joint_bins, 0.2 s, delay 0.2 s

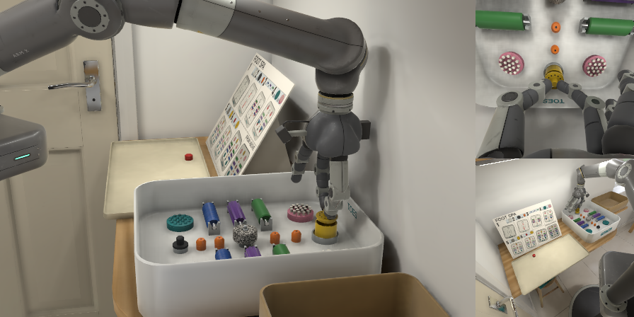R joints -15 60 29 51 -49 87 -122, 702 348 108, -3 2 -100, -70 71 4, 8, tips 0 -17 176, 30 113 166, 0 14 178, -30 113 166. Torso joints 758. Base. Camera 1129 -534 539, -55 77 -34, 81 58 0

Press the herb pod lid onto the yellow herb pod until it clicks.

128 129 128 129 128 125 129 0 128 128 128 128 128 128 128 128 128 128 128 128 128 128 128 128
